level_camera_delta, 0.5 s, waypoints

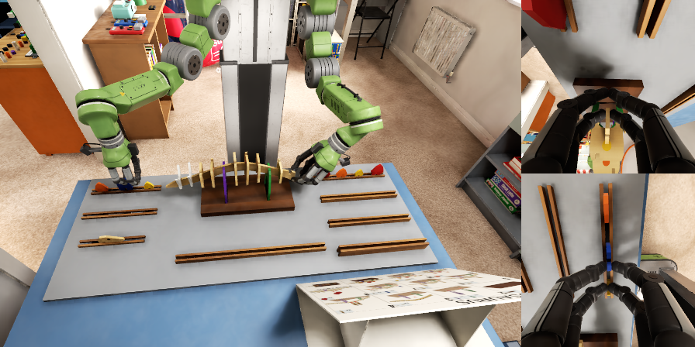R -371 632 544, 0 100 0, -11 0 99, 4, tips 18 -8 147, 18 12 147, -18 7 147, -18 -8 147. L 138 617 551, -57 82 -7, 12 0 -99, 0, tips 18 6 146, 18 -6 146, -18 -9 147, -18 9 147. Base. Camera 698, 3 74 68, 100 -4 0

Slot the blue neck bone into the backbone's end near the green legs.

R522462489499507500496t500530481i500460474m500464473r500537474 L500500500t500497499i500504498m500504498r500494497 B500500500
